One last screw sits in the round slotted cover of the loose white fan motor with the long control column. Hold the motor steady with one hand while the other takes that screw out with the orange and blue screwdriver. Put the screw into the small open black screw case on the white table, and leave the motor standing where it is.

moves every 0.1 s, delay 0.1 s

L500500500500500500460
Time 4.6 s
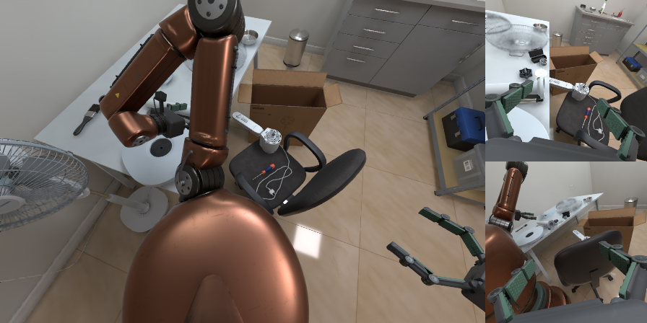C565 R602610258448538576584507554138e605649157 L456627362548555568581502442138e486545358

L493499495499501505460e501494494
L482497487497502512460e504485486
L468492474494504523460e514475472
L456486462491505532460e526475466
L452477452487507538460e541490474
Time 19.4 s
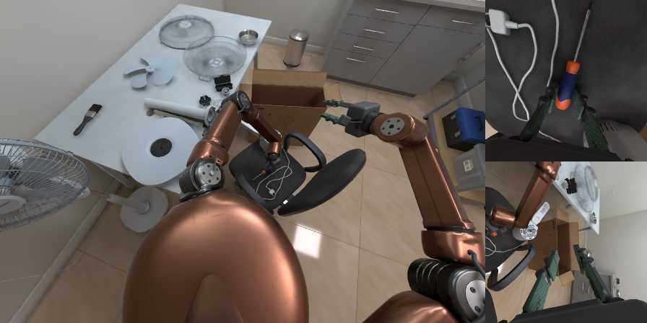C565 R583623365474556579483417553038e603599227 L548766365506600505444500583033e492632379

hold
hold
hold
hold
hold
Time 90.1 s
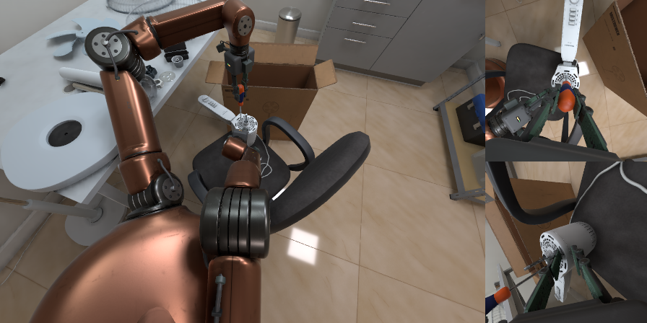C565 R502673371517567572485574434027e497569258 L497629393500600500582500557027e417569359

L500501501500566500500
L500501500500566500500
L500501500500565500500
L500501500500565501500
L500501501500566501500
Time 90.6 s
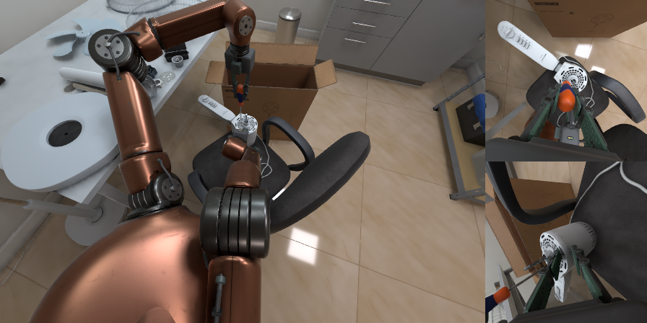C565 R502673371517567572485574434027e497569258 L496629393499600500591500458027e417570360

L500501501500566500500
L501500501500566500500
L501501500500565500500
L501501500500566501500
L500501500500566501500e497502500
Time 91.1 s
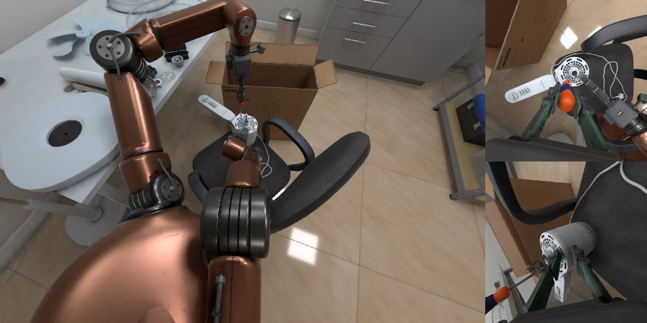C565 R502673371517567572485574434027e497569258 L497629394499600501510501401027e417571360

L500501500500566500500
L500500500500565500500
L500501501500565500500
L500501501500566501500
L500501501500566501500
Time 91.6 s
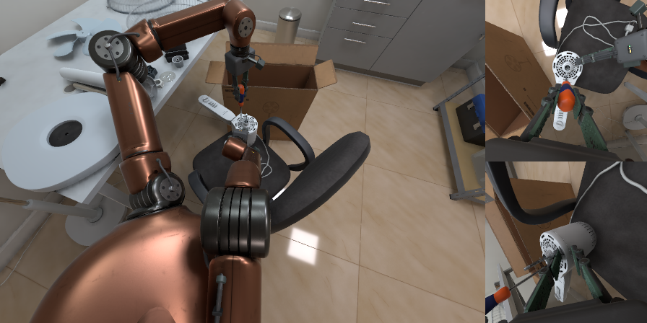C565 R502673372517567572485574434027e497569258 L497630394500600501414501449027e417571360

L501500500500566500500
L501500500500564500500
L501501500500554500500
L500503501500541501500
L500504501500524501500
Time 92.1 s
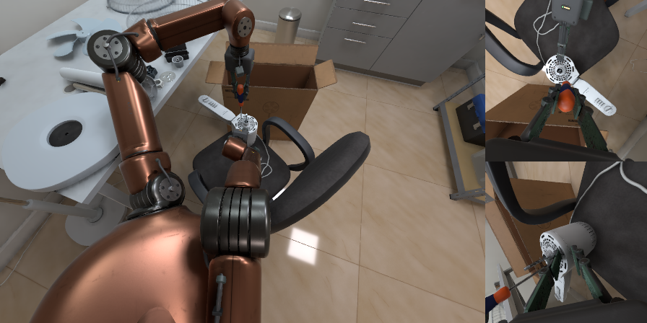C565 R502673372517567572485574434027e497569258 L497630394501600501405500532027e416571360

L500505501
L500508500
L500511500500498500500
L500512500500488500500
L501513501499475500500
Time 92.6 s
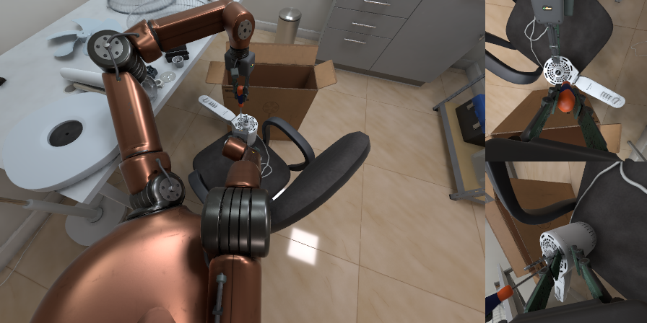C565 R502673372517567572485574434027e498570258 L497631394501600502410500544027e416571360

L501513501499458500500e500503501
L501513501499444500500e500503501
R498513498 L500513501499435499500e500502501
L500513501499432499500e500501500
L500513501499431499500
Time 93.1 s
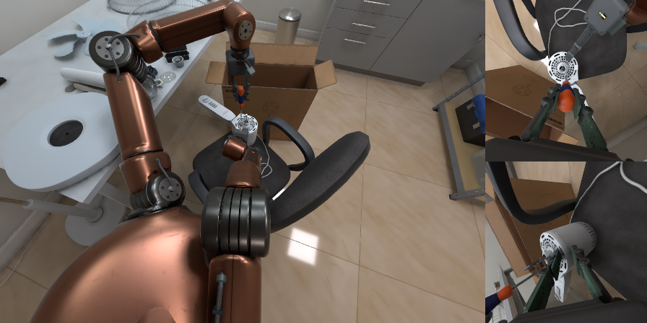C565 R502673372517567572485574434027e498570259 L497631394500600502404501472027e417572361

L501513501499431500500
L501513501499431500500
L501513502499431499500
L500513502499431499500
R499513498 L500513502499431499500
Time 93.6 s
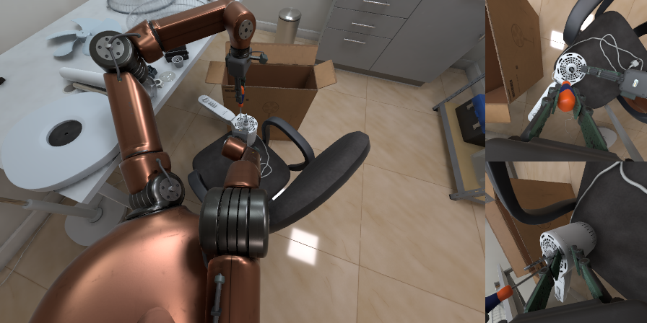C565 R502673372517567572485574434027e497570258 L496630394499600501487501401027e417571361

L501513501499431500500
L501513501500431500500
L501513501500431500500
L500513502499431500500
L500513502499430500500
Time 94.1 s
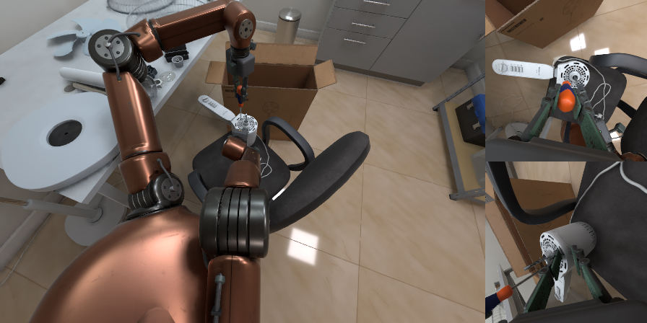C565 R502673372517567572485574434027e497570258 L497630394499600501573501432027e417571361

L500513502499430500500e499500500
L500513501500431500500
L500513501499431500500
L500513502499431500500
L501513502499431500500
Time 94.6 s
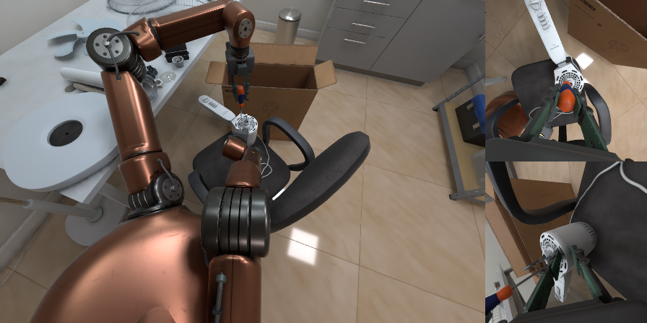C565 R502673372517567572485574434027e498570259 L497631394500600500595500530027e417570360

L501513502499431500500
L501513501499433500500e500498499
L500513501499443500500
L500513501499456500500
L500513501499473500500
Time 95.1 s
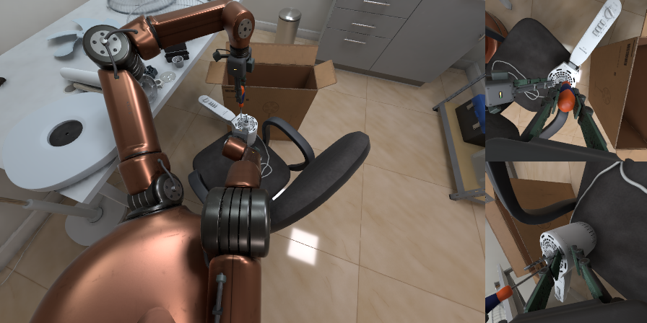C565 R502673372517567572485574434027e498570259 L497631394501600501523499597027e417567359

hold
L500513501499496501500
hold
hold
L500503501
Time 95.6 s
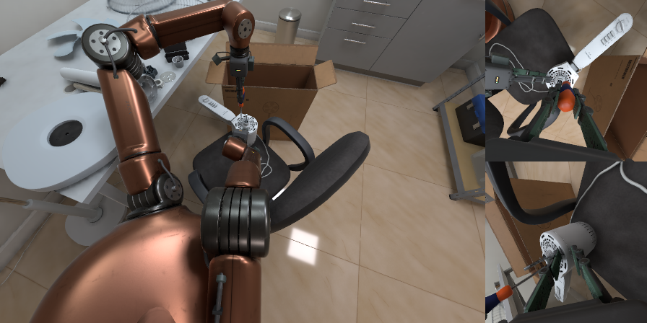C565 R502673372517567572485574434027e497570258 L497631394501600501512499599027e417567359

L500492501
L500482501
R498511497497500501507 L500474500
R498505495 L500482500
R497498492
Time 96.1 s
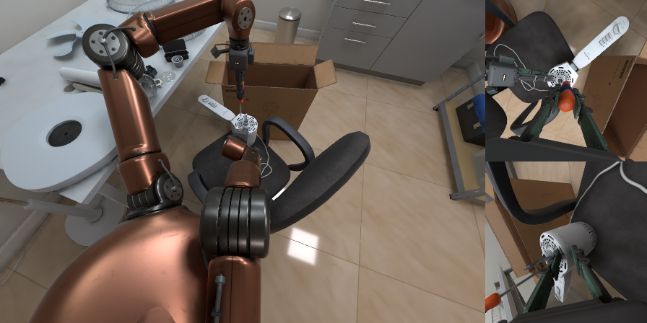C565 R501673371516568571485573434034e497569258 L496623393501600500512500599027e417567358

R498494494
hold
hold
R500500500
hold
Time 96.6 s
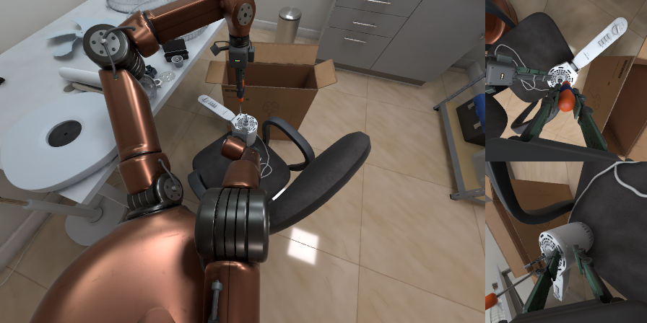C565 R501672369516569570484572432034e496566256 L496623393500600500512500599027e417567358

hold
L500499499
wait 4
R497498499500498499500
R489495500499494499500
R478488500498489498500
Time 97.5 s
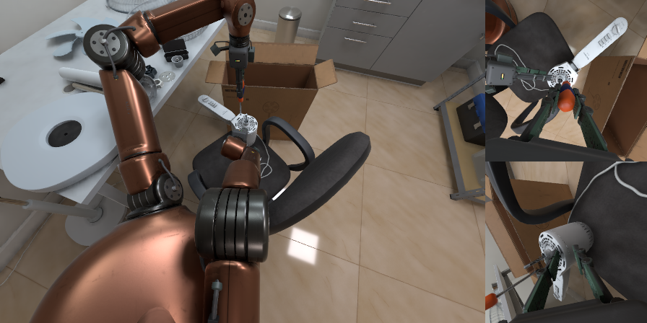C565 R500672369515569570485572432034e497566256 L496623393500600500512500599027e417567358

R467480501497482497500
R457470500498475495500
R451459499499468493500
R448448496501463490500
R450436494504460487500
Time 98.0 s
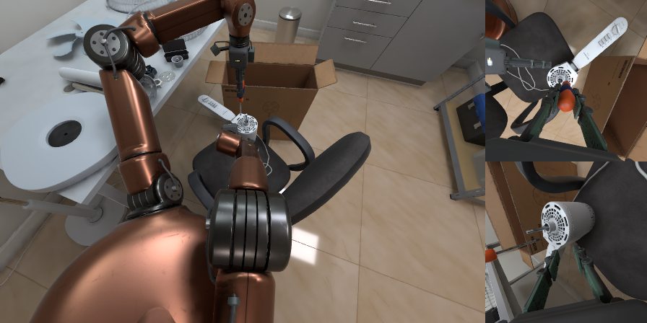C565 R485662369499571570511570429034e502561254 L496623393500600500512500599027e417567358

R455425491507457484500
R465416489510456480500
R477410487514457476500e543480476
R490408486517460473500e542481474
R504408485519464471500e541483473
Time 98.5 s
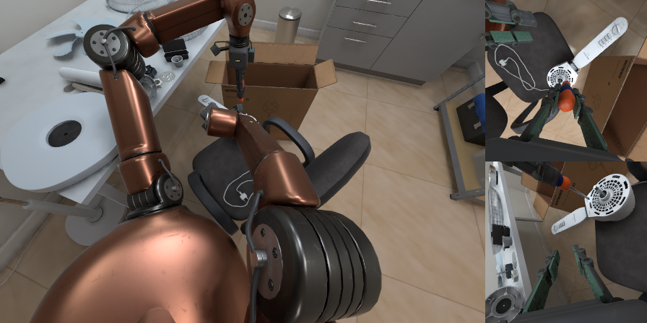C565 R466628365473567569567564463034e517550245 L496623393500600500512500599027e417567358

R516412485519468470500e538485472
R524417486519474470500e535488473
R529426487518479472500e531490474
R531435489516484475500e526491477
R530447490513488479500e521493480
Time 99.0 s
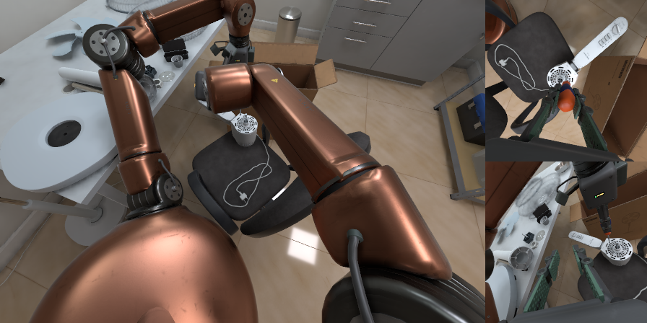C565 R473590359470560574595527517034e532542233 L496623393500600500512500599027e417567358

R524460492510492483500e515495485
R516474494506496489500e509498491
R508487497503498494500e504499496
hold
hold
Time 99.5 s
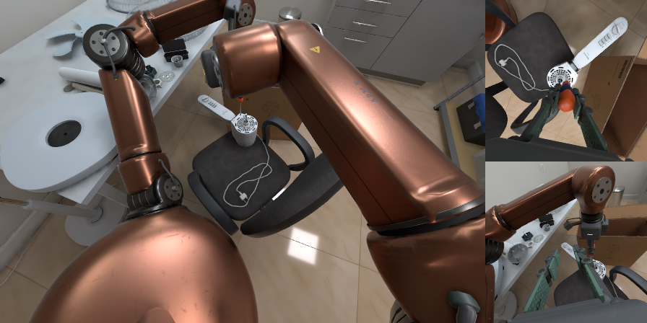C565 R483573356475556579595500531034e539540226 L496623393500600500512500599027e417567358

R500499499
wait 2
R500500499 L500498499
L500496499
Re500498500 L500494499e499497500
Re499495500 L499491499e499495501
